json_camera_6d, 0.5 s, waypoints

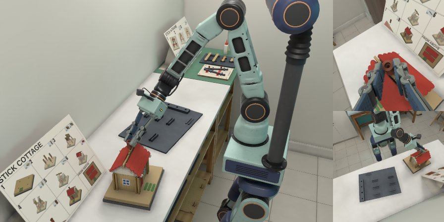R -135 109 1321, -52 85 -13, -72 -36 59, 20. Base. Camera 1023, 0 -85 -53
{"arm": {"position": [-0.135, 0.109, 1.321], "rotation": [-0.456, -0.399, -0.795, -0.723, -0.356, 0.593], "gripper": 0.020}, "base": [0.000, 0.000, 0.000]}

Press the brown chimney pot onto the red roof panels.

{"arm": {"position": [-0.135, 0.121, 1.329], "rotation": [-0.457, -0.398, -0.796, -0.723, -0.356, 0.592], "gripper": 0.000}, "base": [0.000, 0.000, 0.000]}
